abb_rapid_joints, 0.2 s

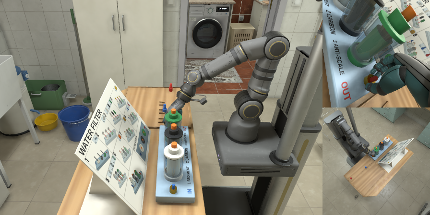R joints 1 -17 -3 142 44 30 -71, 378 50 55, 3 -1 -100, 84 54 3, 22, tips 12 23 105, 20 57 105, 5 57 106. Torso joints 457. Base. Camera 408 883 684, 2 -84 -55, -100 -2 0
MoveAbsJ [0.8,-17.3,-3.2,141.8,43.5,29.9,-70.8], vmax, fine, tool0;
g_MoveTo 21.7;
Set_thumb [12.4,22.8,104.9];
Set_index [20.3,57.2,105.4];
Set_middle [5.0,57.1,105.6];
Set_torso [457.5];
Set_base [0.0,0.0,0.0];

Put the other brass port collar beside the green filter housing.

MoveAbsJ [3.3,-20.0,-1.7,138.4,38.2,35.3,-64.8], vmax, fine, tool0;
g_MoveTo 31.6;
Set_thumb [12.5,17.1,104.9];
Set_index [20.3,61.2,105.4];
Set_middle [5.0,61.1,105.6];
Set_base [0.0,-0.1,0.0];
